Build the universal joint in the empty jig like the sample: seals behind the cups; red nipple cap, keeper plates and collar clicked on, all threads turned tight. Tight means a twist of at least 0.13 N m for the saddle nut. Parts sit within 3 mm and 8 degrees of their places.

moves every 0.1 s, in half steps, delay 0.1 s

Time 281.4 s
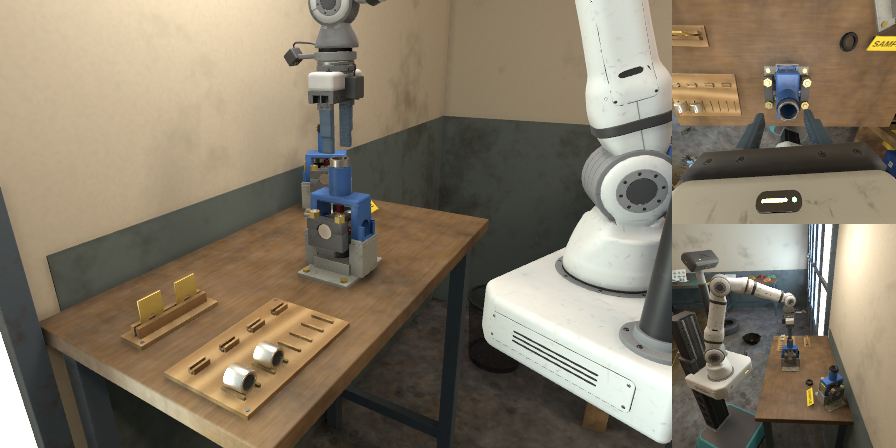C521 R496542449499600500536500593047e583454429

R467514422500404504500
R464516421499402505500
R466514420499402505500
R468514419496404505500
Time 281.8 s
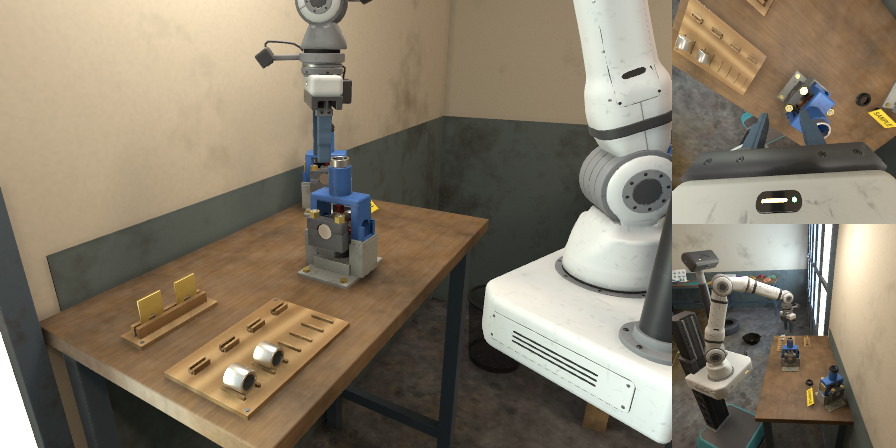C521 R490544434497600499474500597044e580455426

R469514421496404505500
R469514421495404503500
R469514421495402503500
R470516420494402501500
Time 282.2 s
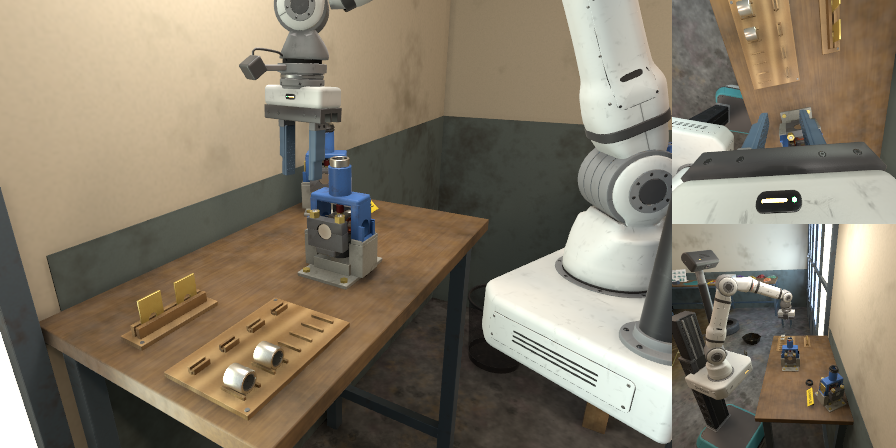C521 R482548415497600493412501548044e571458421

R471514422494404501500
R471514422494404501500
R471514422493402500500
R473516425492402498500
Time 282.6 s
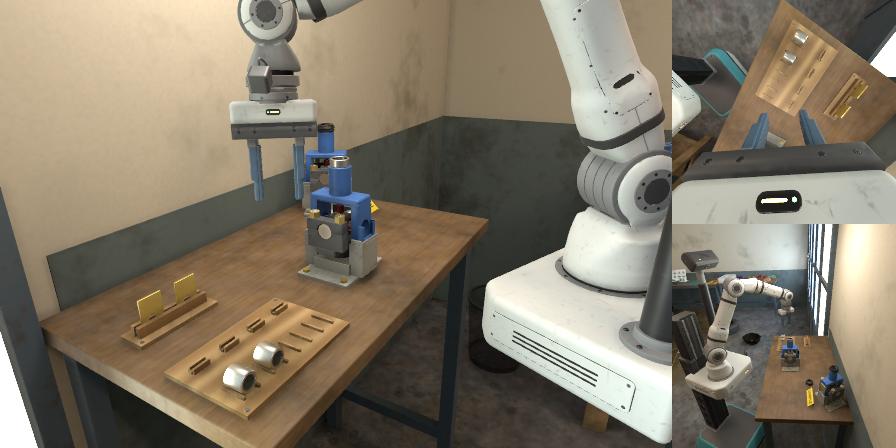C521 R477550400502599489401500486044e563462417

R477524435494404497500
R482532444496410498500
R484546456496436498500
R487558466497466499500
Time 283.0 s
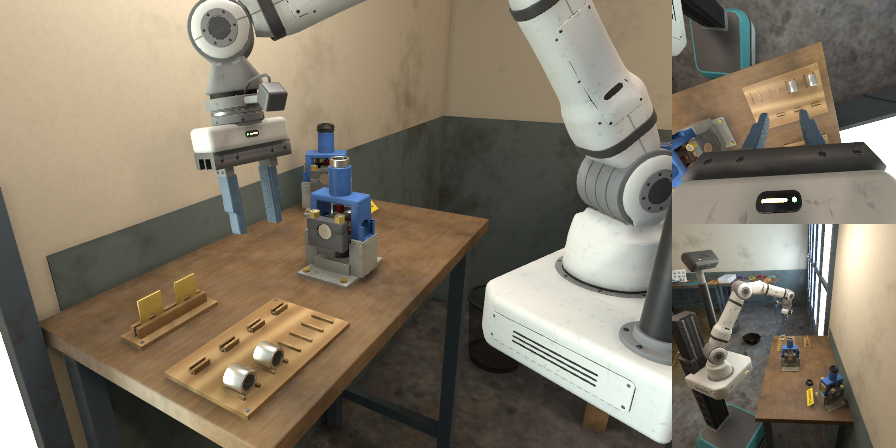C521 R471556385513599490435501424044e551470410

R491570480498488501500
R496576489
R500582496500500500500
R499580498
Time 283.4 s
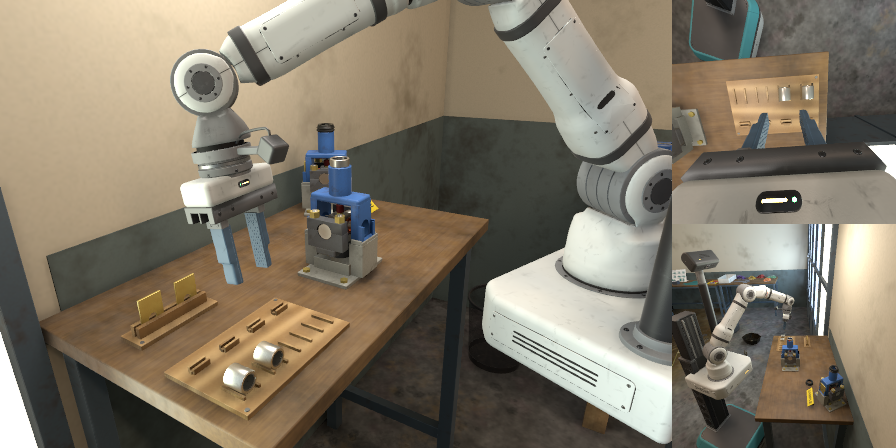C521 R469570380515598491447500415044e544476406

R500568500
R500550500
R501526502
R500508500
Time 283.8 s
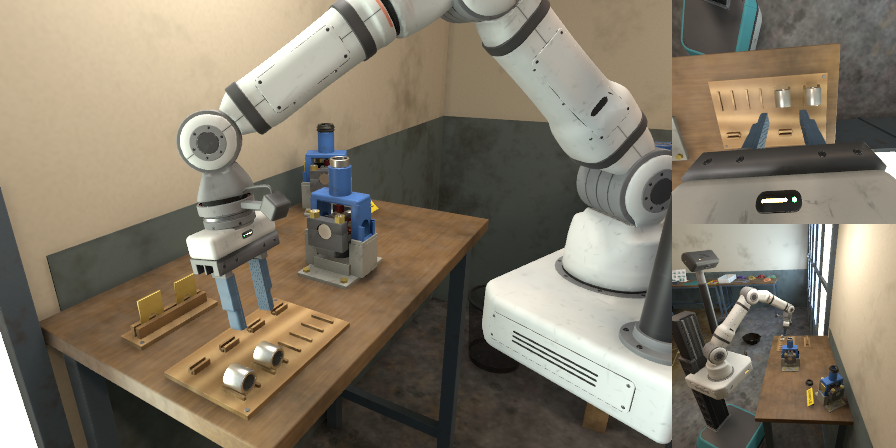C521 R470586380515598491447500415044e539482405

hold
hold
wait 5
R498500501
hold
